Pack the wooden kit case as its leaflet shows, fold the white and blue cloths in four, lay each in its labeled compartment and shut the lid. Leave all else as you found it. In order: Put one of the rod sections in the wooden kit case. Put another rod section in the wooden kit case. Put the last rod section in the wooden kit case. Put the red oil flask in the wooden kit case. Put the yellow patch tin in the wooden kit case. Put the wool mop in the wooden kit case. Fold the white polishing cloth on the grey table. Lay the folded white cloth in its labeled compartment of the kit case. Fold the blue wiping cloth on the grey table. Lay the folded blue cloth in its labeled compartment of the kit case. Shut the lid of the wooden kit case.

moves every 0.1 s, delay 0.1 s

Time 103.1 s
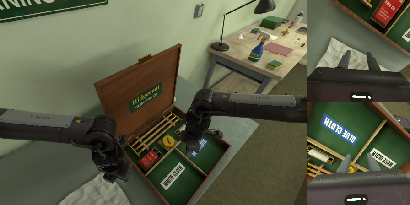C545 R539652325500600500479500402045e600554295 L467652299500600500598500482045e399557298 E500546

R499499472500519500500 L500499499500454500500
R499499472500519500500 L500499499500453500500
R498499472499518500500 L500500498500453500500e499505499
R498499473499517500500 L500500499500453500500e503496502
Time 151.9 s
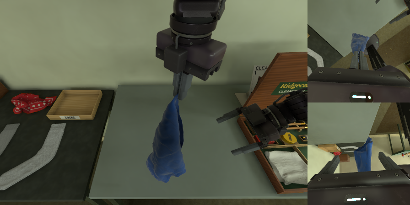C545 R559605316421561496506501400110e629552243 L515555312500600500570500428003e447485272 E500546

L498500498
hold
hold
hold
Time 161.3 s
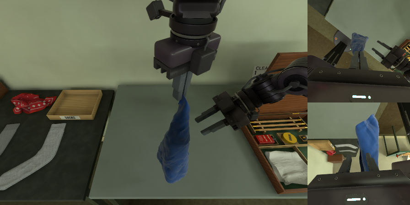C545 R534598322424564486517500402030e624552265 L515556312499600500583500555003e447485272 E500546

R483493502501498500500
R491497500
hold
R499499498500500500500
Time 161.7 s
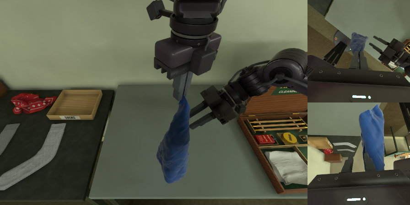C545 R528595323425564485520500402030e622552268 L515555312499600500583500555003e447485272 E500546

hold
hold
hold
hold
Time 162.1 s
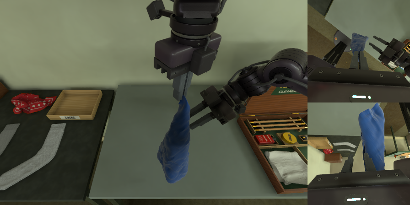C545 R528595323425564485520500402030e622552268 L515555312499600500583500555003e447485272 E500546

hold
R493499497
R487499495
R484498494
R484498494
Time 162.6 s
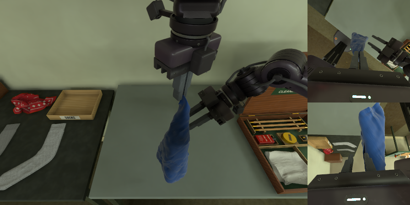C545 R525595322425564485520500402030e621552270 L515555312499600500583500555003e447485273 E500546

R484499495
R484501496
R485506499e495499509
R488511500e495500509
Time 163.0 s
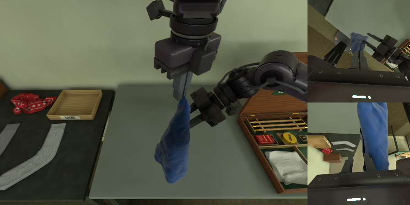C545 R518596321425564485520500402030e620552273 L515555312499600500583500555003e447485272 E500546

R494516500e496505507 Le501500500
R499522501500500499500
R502524501
R502523501
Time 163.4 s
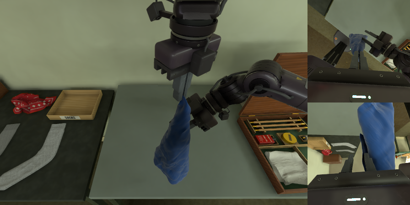C545 R517604322425564484520500402030e619555274 L515555312500600500583500555003e447485272 E500546

R502524500500500500500
R501523500
R501521501
R501517501
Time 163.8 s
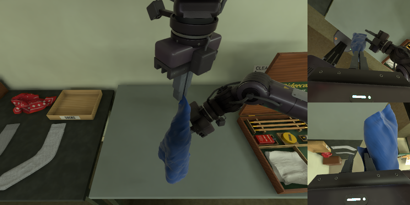C545 R518614323425564484521500402030e618558275 L515555312499600500583500555003e447485272 E500546

R500509500
hold
hold
hold
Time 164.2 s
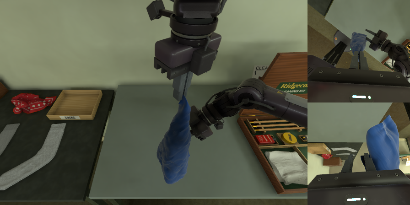C545 R518618323425564484521500402030e618559275 L515555312499600500583500555003e447485272 E500546

hold
hold
hold
hold
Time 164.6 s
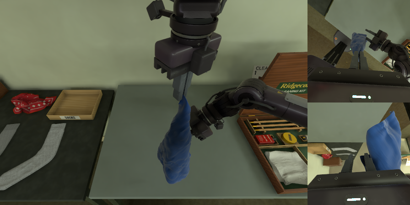C545 R518618323425564484520500402030e618559275 L515555312499600500583500555003e447485272 E500546

R499499499500500500470
hold
hold
hold
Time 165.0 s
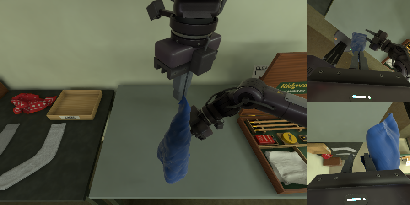C545 R518618323425564484520500402024e618559275 L515555312499600500583500555003e447485272 E500546

hold
hold
hold
hold
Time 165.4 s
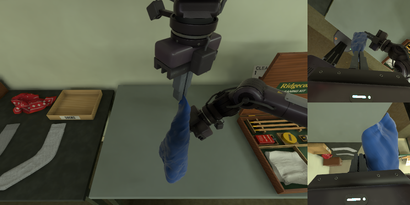C545 R518618323425564484520500402002e618559275 L515555312499600500583500555003e447485272 E500546

hold
hold
hold
hold
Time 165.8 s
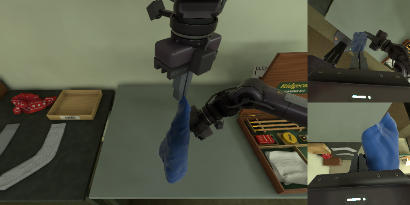C545 R518618323425564484520500402002e618559275 L515555312499600500583500555003e447485272 E500546

hold
hold
R501497492499500497500 L492504494499496499500
R504494485498499493500 L484510489497493499500
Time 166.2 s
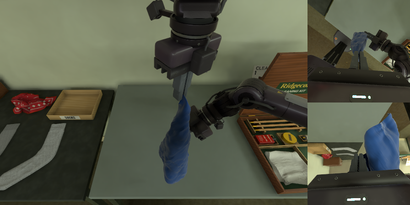C545 R518618323425565484520499402002e618559275 L515556312500600500583500556003e445485273 E500546

R506490479497499490500 L475516484495489500500
R508487474496498487500 L469520479493486501500e471506507
R510486471495498485500 L467523477492484501500e468508505
R511486470494498485500e497484505 L468523476492484502500
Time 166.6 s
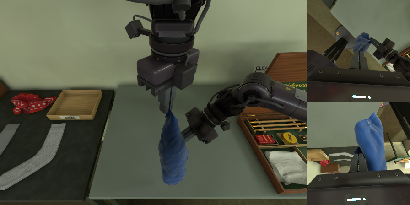C545 R522614313437575479521491403002e619554274 L504564305500600491571506570003e431489277 E500546

R510486469494498485500 L469523476492485502500
R508486469494498484500e494481511 L470523477492485502500
R506485470494498484500e491475512 L472522477492484503500
R505484470494498484500e490471512 L473522477492484504500
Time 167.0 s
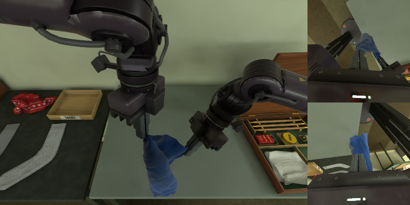C545 R526608300456585471519478404002e617545277 L491574295500598480552517584003e416497281 E500546

R504484469495499484500e486469512 L475522477492485504500
R503485469495499485500e484467511 L477522476492485504500
R502485469495498485500e481465511 L478523476492485505500
R501485471495498485500e478465510 L479522478492486506500
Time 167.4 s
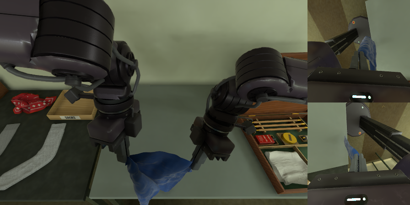C545 R528601287477590464514467407002e611531281 L480584286500595468529531591003e406506284 E500546

R500486474495499486500e479468508 L481520480493487505500
R500488476496499488500e480472505 L484518481494488505500
R500490482497499492500e484479502 L488513485495491504500
R501493487497500495500e489487501 L493508490497494503500
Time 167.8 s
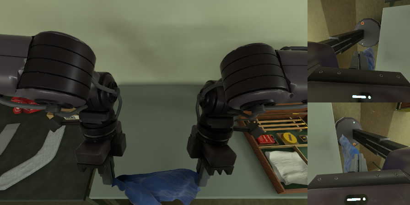C545 R529596277496591458509459409002e603518283 L473593277500591458509542590003e400512284 E500546

R501496493498500497500 L497504495
hold
hold
hold
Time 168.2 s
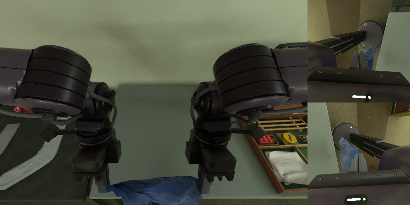C545 R529594275500590456507456410002e601517284 L471595276500590457505543590003e399513285 E500546

hold
hold
R500500498 L501499499
R501500498
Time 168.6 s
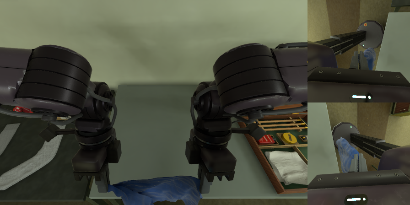C545 R529594274499590456507456410002e601517284 L471595276500590457505543590003e399513285 E500546

hold
hold
hold
hold
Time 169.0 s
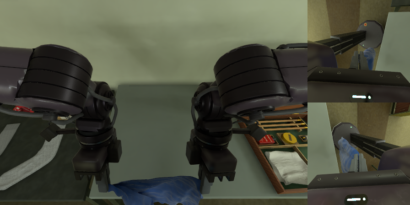C545 R529594274499590456507456410002e601517283 L471595276500590457505543590003e399513285 E500546

hold
hold
hold
hold
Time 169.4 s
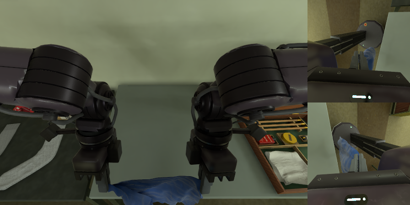C545 R529594274499590456507456410002e601517283 L471595276500590457505543590003e399513285 E500546

hold
hold
hold
hold
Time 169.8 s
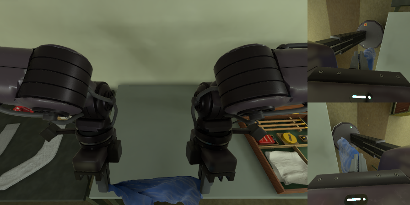C545 R529594274499590456507456410002e601517283 L471595276500590457505543590003e399513285 E500546

hold
hold
hold
hold
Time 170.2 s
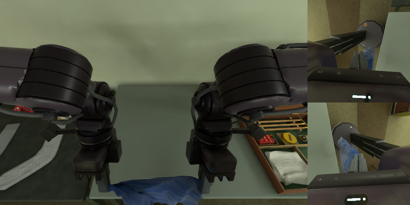C545 R529594274499590456507456410002e601517283 L471595276500590457505543590003e399513285 E500546

hold
hold
L500500499500509495500
L500500499500520490500
L500499499500531485500
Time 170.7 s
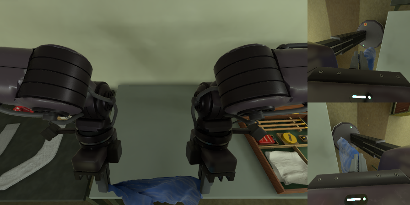C545 R529594274499590456507456410002e601517283 L471595276500590457516543589003e399513284 E500546

L500499498500540481500e504493497
L501500498501544479500
L501500498501544479500
L500499499500544479500e503494498
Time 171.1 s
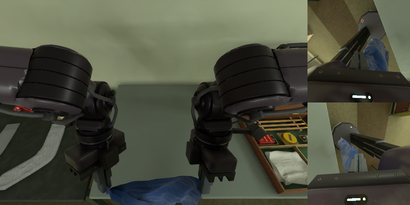C545 R529594274499590456507456410002e601517283 L471595276500590457574529561003e400510283 E500546

L500499499500544478500
L500499499500544478500e502493496
L500500499501544479500
L500500499501544479500
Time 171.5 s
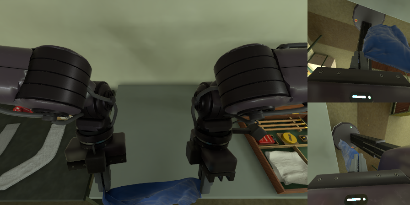C545 R529594274499590456507456410002e601517283 L471595276500590456600500499003e401508281 E500546

L500499498500544478500e503494496
L500499498500544479500
L500500499501544479500
L500500499501544478500
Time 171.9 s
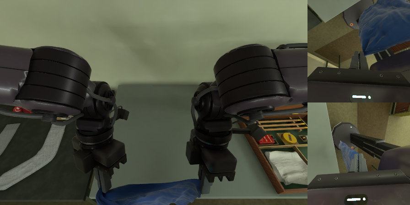C545 R529595274499590456507456410002e601517284 L472595276500590456573470438003e402505280 E500546

L499500499500544478500e503493495
L499499498500545479500
L500499498501545479500
L500500499500544479500
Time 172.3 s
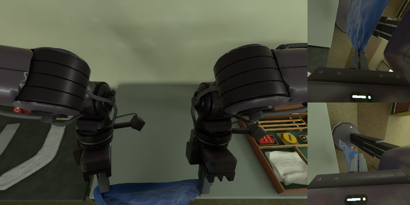C545 R529595274499590456507456410002e601517284 L471595276500590457506457410003e403502278 E500546

L500500499500544479500e505493495
L500499499500544478500
L500499498500544478500e500501502
L500500498501544479500
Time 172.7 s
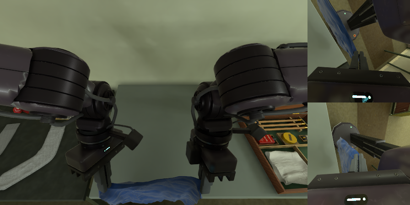C545 R529594274499590456507456410002e601517283 L471594276500590456437466430003e403501276 E500546

L500500499501543479500
L500500499500535483500
L500499499500525488500
L500499499500514494500
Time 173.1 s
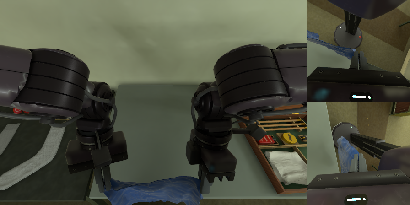C545 R529595274499590456507456410002e601517284 L471595276500590456403489478003e404500276 E500546

hold
hold
hold
hold
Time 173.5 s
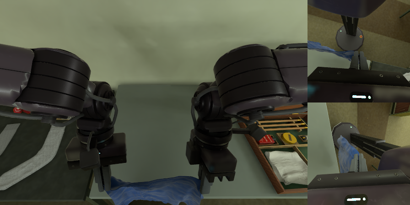C545 R529595274499590456507456410002e601517284 L471595276499590456401493486003e405500276 E500546

hold
hold
hold
hold
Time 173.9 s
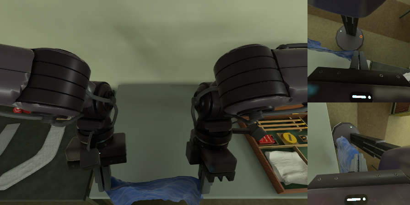C545 R529595274499590456507456410002e601517284 L471595276499590456401492486003e405500276 E500546

hold
hold
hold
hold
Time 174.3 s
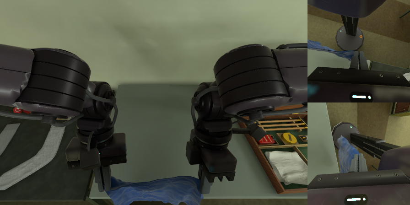C545 R529595274499590456507456410002e601517284 L471595276499590456401492486003e405500276 E500546

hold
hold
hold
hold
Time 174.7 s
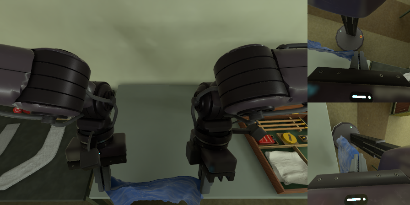C545 R529595274499590456507456410002e601517284 L471595276499590456401492486003e405500276 E500546

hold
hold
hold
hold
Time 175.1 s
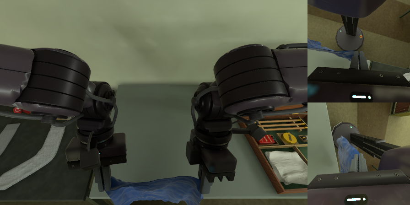C545 R529595274499590456507456410002e601517284 L471595276499590456401492486003e405500276 E500546

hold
R500511499e498499501 L499511498500499500500
R501524500e496500503 L499524499501497501500
R501535503e494508511 L498536501501495502500
R501542508501501500500e493515516 L498542507501494503500
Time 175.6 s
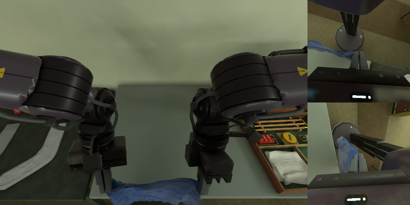C545 R529601275499590456507456410002e600518286 L471602277500590457402491483003e407503282 E500546

R501538523504501500500e491513515 L498537523503491504500
R501529539506500500500e488508514 L499528539506489505500
R501521548507500500500e486503512 L499520548507489505500
R501517551508500500500 L499516551507489505500
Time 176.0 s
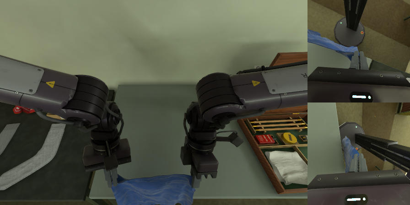C545 R529617288499592461507461408002e595522292 L471617289500592461406487468003e414507290 E500546

R500515552508500500500 L500515552508488504500
R500514552508500500500 L500515552508488504500
R500515553508500500500 L499515553508488504500
R500515553508500500500 L500515553508488503500
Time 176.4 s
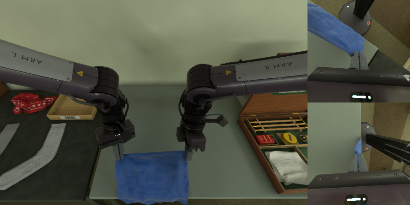C545 R530624311499596471507471404002e588525297 L471624312500596471414485451003e421512297 E500546

R500515553508500500500 L500514553508488503500
R500514553508500500500 L500514553508488503500e515522517
R500514553508500500500 L500514552508488502500
R500515551509500501500 L500516550508488502500
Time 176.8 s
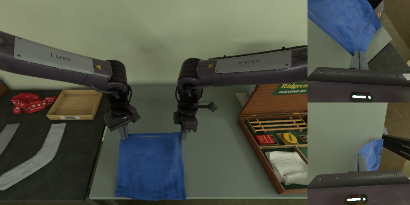C545 R531631335500598481507481402002e579529302 L471631336500598482426488434003e427520303 E500546

R500521540510500501500 L500521540509491501500
R500527524510501500500 L500527523510496500500e501527510
R500529498509501500500 L500529498510503500500e489522505
R499527476508500500500e519518498 L499527477508508500500
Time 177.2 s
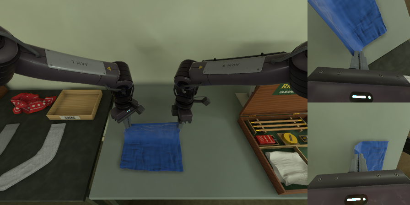C545 R531642349500600495507495400002e577535304 L472642350500600495433496426003e428529306 E500546

R499520464507500500500e524520496 L500520465507510500500
R500514462506500500500e520513495 L501514462506510500500
R500511463505500501500e515506495 L500511463505510500500
R500511464503500500500 L499511465504509500500e485511498
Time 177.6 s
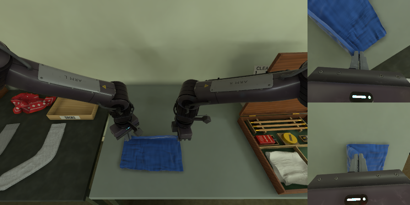C545 R530650335500600505507505400002e586541302 L471651336500600505422503437003e422530306 E500546

R500509472502500500500 L500509472503507500500e484518499
R499506481502500500500 L499506480502505501500e488517500
R499502489 L500502490
L500500496500501500500
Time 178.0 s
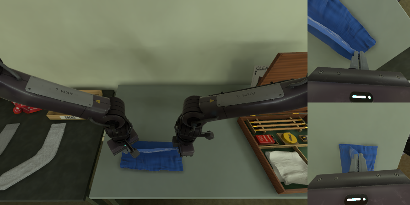C545 R530654325500600508507508401002e589542301 L471654326500600509417505445003e417536305 E500546

hold
hold
hold
R500499499501500500500
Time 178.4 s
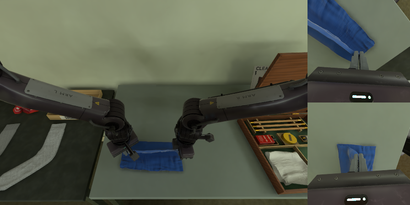C545 R530654324500600508507508401002e588542301 L471654325500600509416505446003e416536305 E500546

R500502497 L499502497
R500508492502501500500 L497508494502499500500
R499514487503502500500e504520500 L495514490503498500500
R499517483504502500500e506525499 L493517487503498500500
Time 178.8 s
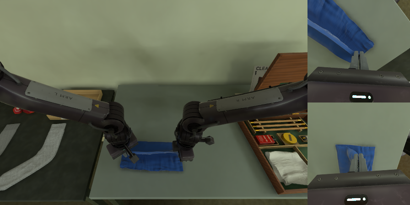C545 R530658322500599511505511401002e589546301 L470658323500599511417507444003e416538305 E500546

R500518482504502500500e501518500 L493518487503498500500e494517500
R500518483504502500500 L492519486504498500500e489522498
R500516484503501499500 L492517489e487521496
R500513488503501499500 L493513491502499500500e493515498
